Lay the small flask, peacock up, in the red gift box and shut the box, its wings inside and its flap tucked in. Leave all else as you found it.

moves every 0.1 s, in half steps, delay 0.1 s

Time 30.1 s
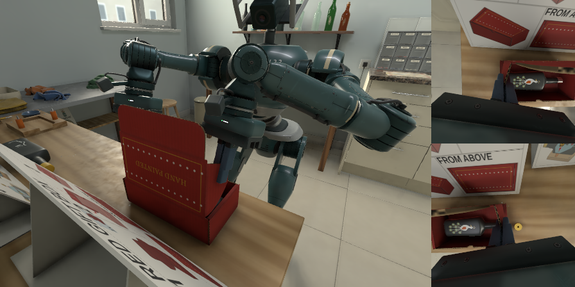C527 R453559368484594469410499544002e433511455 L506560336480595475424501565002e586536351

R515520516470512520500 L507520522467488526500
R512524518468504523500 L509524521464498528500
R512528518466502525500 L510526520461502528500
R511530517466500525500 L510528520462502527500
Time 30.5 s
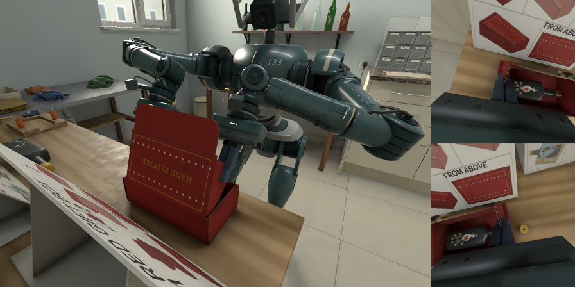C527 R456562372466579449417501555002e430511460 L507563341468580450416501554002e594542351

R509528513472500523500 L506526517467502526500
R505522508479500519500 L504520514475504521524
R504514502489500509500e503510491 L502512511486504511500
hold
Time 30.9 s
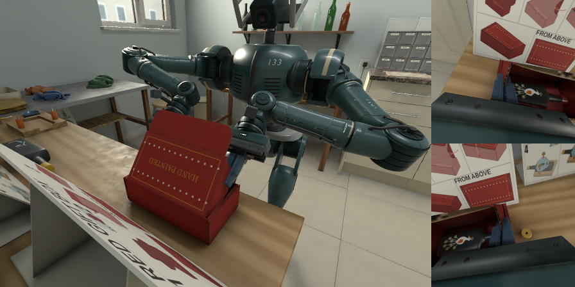C527 R458568375456557431416501555002e428518461 L509569344456558431416501554008e602549353

hold
hold
hold
L500498500
L509490511
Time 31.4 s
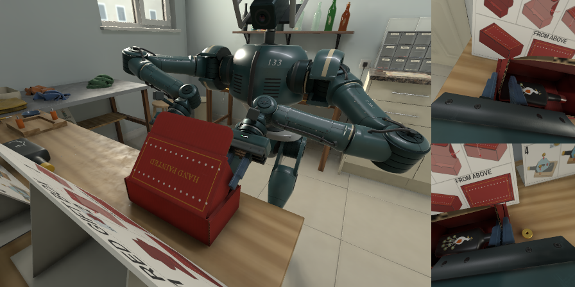C527 R459568375455556430416501555002e429518460 L509569344455556431416500555026e602550354

L518480524
L530468535503500498500
L541456540509502492504
L550454525528504477500e507470493
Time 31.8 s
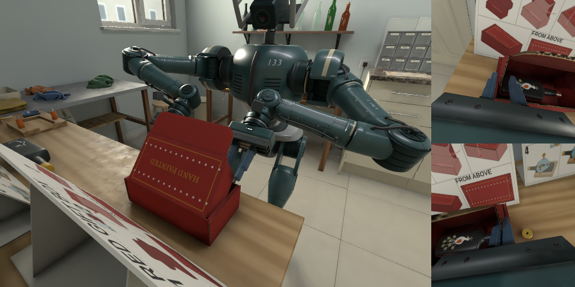C527 R459568375455556430416501554002e429518460 L513565349455557431417500555026e603549353

L557456504544506462506
L556454495554510458500
L553448497560516461509e518426491
L540442503565522472500e527412494
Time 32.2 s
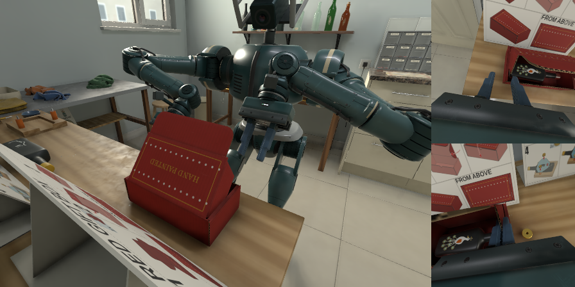C527 R459568375455556430416501554002e429518460 L525555352468583454420502560035e605540352

Re501500497 L523436506570524486512e523416499
Re501498497 L505434508570526498500e506444501
L495434510570528505514e490466499
L485436514569528510500e472484497
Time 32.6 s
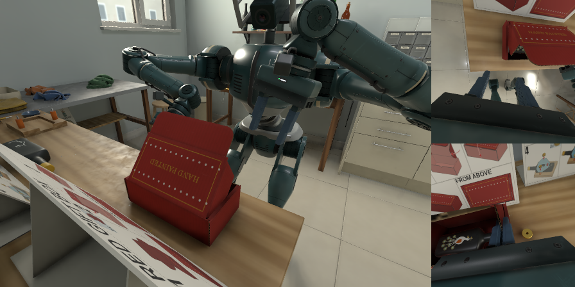C527 R459568375455556430416500554002e429517460 L530541354475597507432478570056e609524351

L477440515567526516511e465492497
L464446518564526525500e459506496
L450452523561522535507e457524497
L436464530559518543500
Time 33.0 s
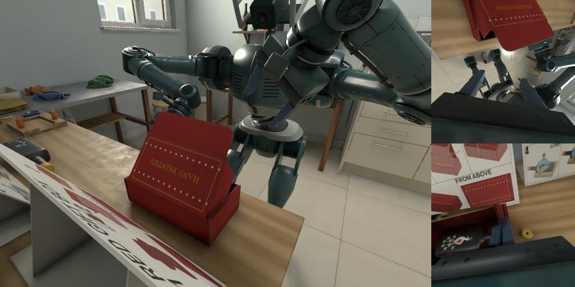C527 R459568375455556430416500554002e429517460 L525527357471576558453435560076e602522350

L425474532555514548506
L422478531551512550500
L427484531550510548500
L448508522537506535500
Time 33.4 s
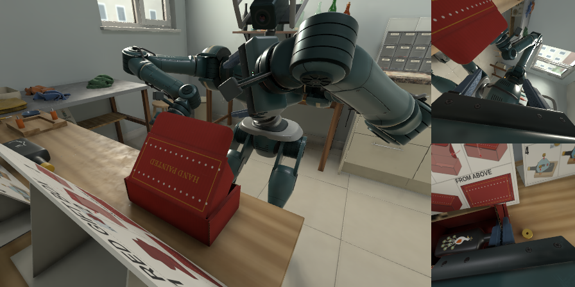C527 R459568375455556430416500554002e429517460 L510520363460532586488405530089e591533350

L470534512520504520500
L496542517501502516500
L514538529482500516500
L522536531473500517500
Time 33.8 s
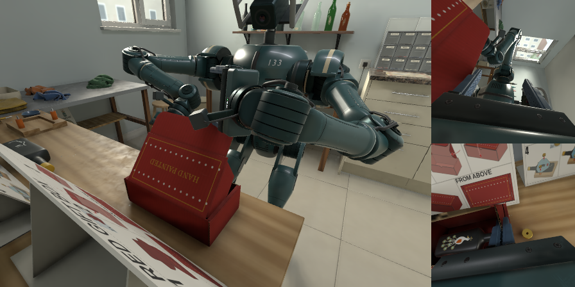C527 R459568375455556430416501554002e429517460 L503525367460509591509401513089e586545353

L521538529471500518500
L519538526475500516500
L514534522477500512500
L509524513485502507500
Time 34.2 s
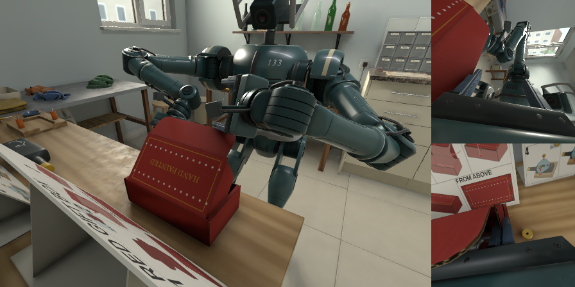C527 R459568375455555430416500554002e429518460 L507532374457521588523408533088e595548353

hold
L500508500499500498500
L500506500
hold
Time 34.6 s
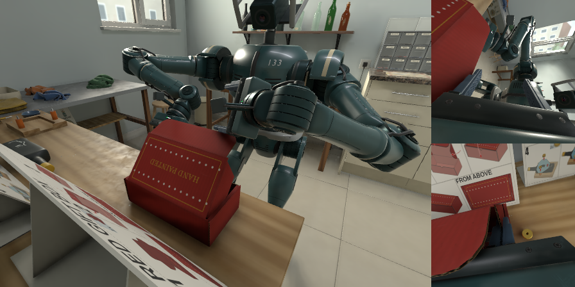C527 R459568375455555430416500554002e429518460 L508535376456525586526412539088e597549353

R498500501503502501524
hold
hold
hold
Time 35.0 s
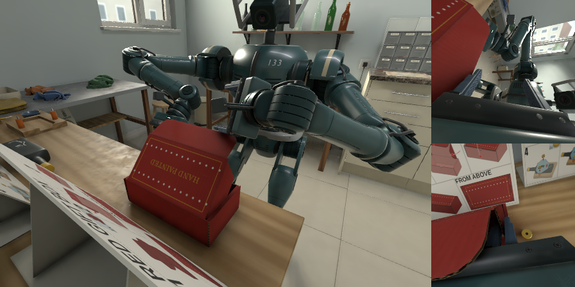C527 R458568375454555430416500555013e429518460 L508535376456526586526412539089e597549353

hold
hold
hold
R505494508
R513484520
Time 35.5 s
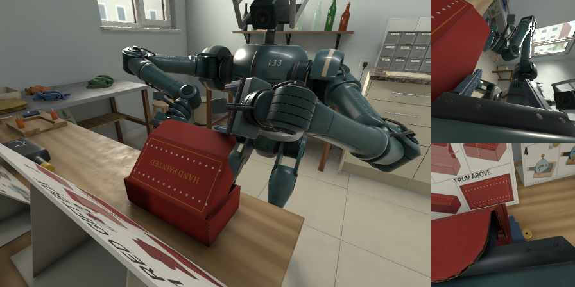C527 R458568375454556431417500555026e429517460 L508535376456525586526412539088e597549353

R521470536
R522460552504500500503
R486456566518500498500
R439458571534498494510e481460603
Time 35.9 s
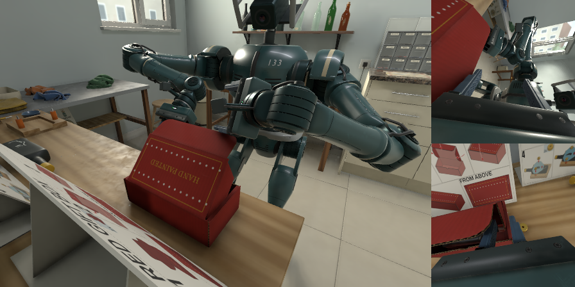C527 R462562383454557432416499555029e428514463 L508535376456525586526412539088e597549353

R417470530544492483500
R420476473546486472514
R437484431539482465500
R457490411529480464500
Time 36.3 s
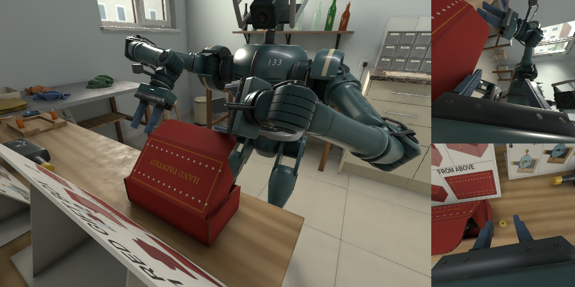C527 R447555388466579450413493549048e426508479 L508535376456525586526412539088e597549353

R486502402523478461515
R528514396517476456500
R564524397508476454520
R587528403502478456500
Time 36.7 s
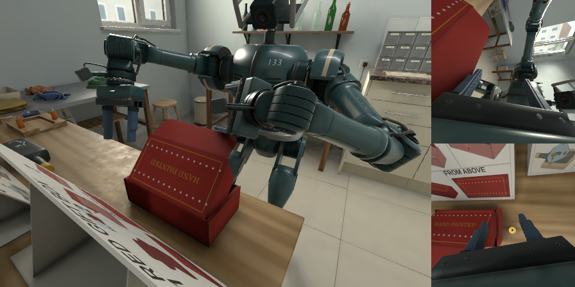C527 R444554368500593463407513534067e430510461 L508535376456525586526412539088e597549353

R597530406499478455518
R599530410499478455500
R593530419500482460515
R581530431499484465500
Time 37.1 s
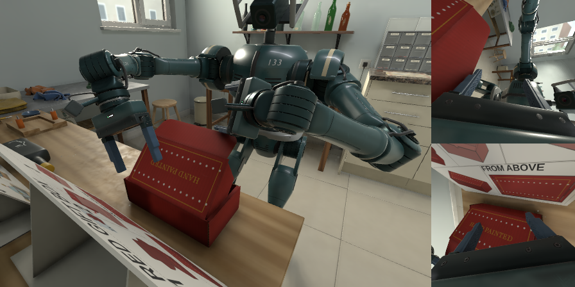C527 R464560347537587467412545518094e441520439 L508535376456525586526412539088e597549353

R571530444499486472503 L501504497498500501500
R563538464498492482500 L504510502488500508500
R554546484499496491500 L507516510474500515500
R538536504 L509522513467500519500
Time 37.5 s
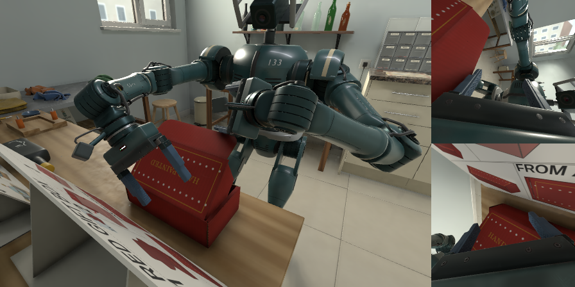C527 R480567335558576472422562509106e457528425 L509535376456527585529414542089e598549353

R524518515 L510524512470500520500
R510506515499500503500 L509528511477500515500
R504504507498496504500 L508532509483500511500
R505504504499494506500 L506538506488500508500
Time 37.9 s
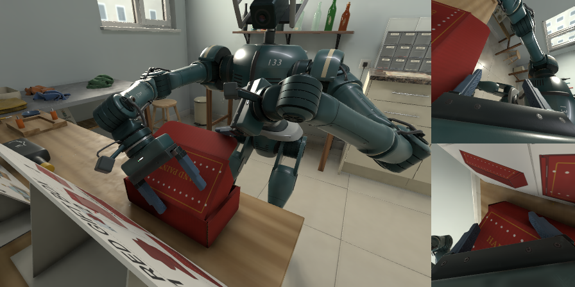C527 R486572336559576472423563508106e455532427 L511540380451539578540430560088e603550354

R505504504500494504500 L502542503492500505500
R504504502500496504500 L500546500491500504503
R504504502499496503500 L498546497489500505503
R505504504499496503500 L493542490488500508500
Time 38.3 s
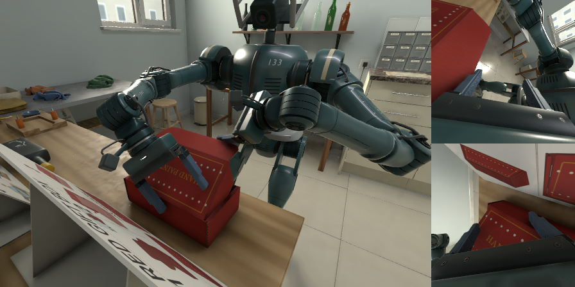C527 R486572337556578473420560504106e455531427 L512548382449543575543438565088e607553355

R505504504500496504500 L491538487487500509500
R505506504502494503500 L490534485487498509500
R505506504502494503500 L489530483485498510500
R503508505500494504500 L485526477478500514500
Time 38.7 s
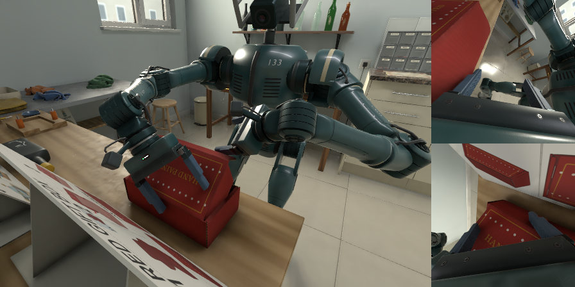C527 R487572337555579473418557501106e455530427 L511556380446546570547447571090e609556357

R504510507500494504500 L483524470471500518500
R503512505502496506500 L484520472468500521500
R505510504502496506500 L487518480468500523500
R505510504502494506500 L489514483466498525500
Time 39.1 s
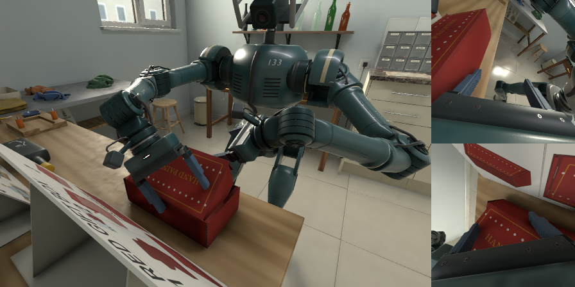C527 R487572337554580474417556499106e455530427 L508562376441552562553467578090e610557358

R503512505 L493514485465498523500
R503512505502494506500 L494518487466498522500
R504512507 L494522487468498523500
R504514507502494506500 L494526487468498523500
